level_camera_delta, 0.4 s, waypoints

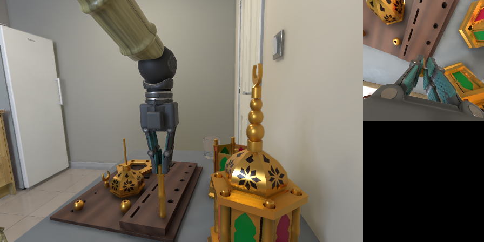R -53 173 444, 0 100 0, 99 0 -17, 12. Base. Camera 334, 0 16 99, 100 3 0

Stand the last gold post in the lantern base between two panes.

R509455508500500500496 B500500500
